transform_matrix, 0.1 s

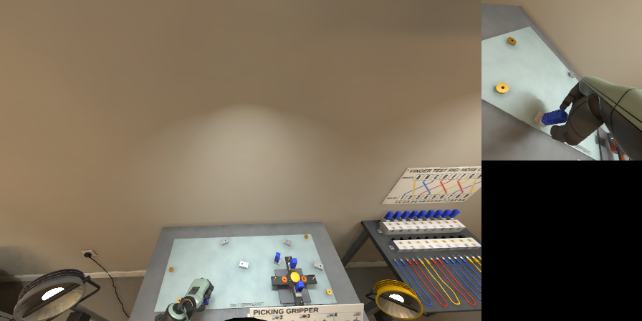R 367 189 90, -1 -26 -96, 100 -4 0, 24, tips 20 27 148, 20 86 150, 8 52 89, -13 48 80. Base. Camera 117 6 1070, 80 5 -60, 7 -100 0
matrix: 0.040 0.999 -0.012 0.367 0.964 -0.042 -0.264 0.189 -0.264 -0.001 -0.964 0.090; gripper: 0.024; thumb: 0.020 0.027 0.148; index: 0.020 0.086 0.150; middle: 0.008 0.052 0.089; ring: -0.013 0.048 0.080
base: 0.000 0.000 0.000

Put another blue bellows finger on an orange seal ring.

matrix: 0.039 0.999 -0.011 0.368 0.964 -0.041 -0.262 0.189 -0.262 0.000 -0.965 0.090; gripper: 0.023; thumb: 0.020 0.028 0.148; index: 0.020 0.084 0.150; middle: 0.007 0.052 0.089; ring: -0.013 0.048 0.079
